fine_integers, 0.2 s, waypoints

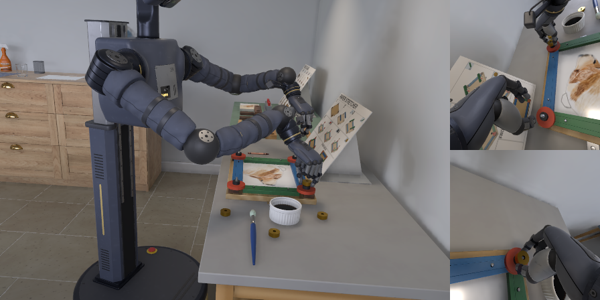R 604 33 65, 1 0 -100, 97 -26 0, 12, tips 15 27 124, 17 63 125, 7 45 63, -10 42 56, -22 42 51. L 510 300 152, 0 0 -100, -82 58 0, 34, tips 15 -22 124, 24 -71 125, 7 -71 125, -10 -40 66, -22 -39 60. Base. Camera 741 -1054 501, -34 89 -31, 93 37 4
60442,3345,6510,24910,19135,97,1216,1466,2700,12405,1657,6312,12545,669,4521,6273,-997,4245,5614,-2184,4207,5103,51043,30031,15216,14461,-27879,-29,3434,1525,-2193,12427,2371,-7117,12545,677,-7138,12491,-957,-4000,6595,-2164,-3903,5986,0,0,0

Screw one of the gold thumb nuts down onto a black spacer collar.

60373,3409,6538,26761,16426,-51,0,2164,5746,11230,2033,3383,11197,667,4523,6263,-948,4119,5705,-2112,4115,5095,51000,30045,15156,14460,-27879,-25,3450,1506,-2187,12431,2376,-7134,12472,678,-7121,12486,-962,-4004,6546,-2150,-3904,5993,-15,0,5
